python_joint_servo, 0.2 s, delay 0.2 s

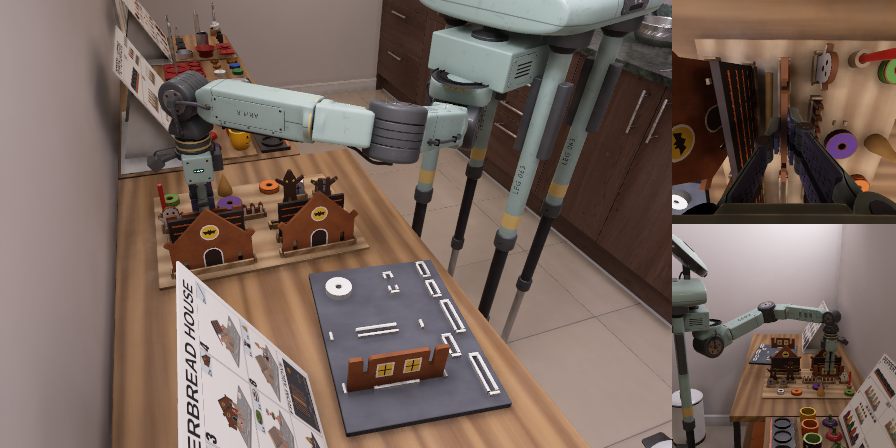R joints -25 108 91 83 73 91 -38, 770 -176 72, 0 0 -100, -35 -94 0, 7. Torso joints 574. Base. Camera 1081 579 618, -53 -61 -59, -77 64 3
arm.servo_j([-0.433, 1.878, 1.589, 1.451, 1.265, 1.590, -0.659])
arm.gripper.move(0.007)
torso.move(0.574)
base.move(0.000, 0.000, 0.000)

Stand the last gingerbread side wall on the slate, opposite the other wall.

arm.servo_j([-0.430, 1.901, 1.569, 1.431, 1.245, 1.617, -0.650])
arm.gripper.move(0.008)
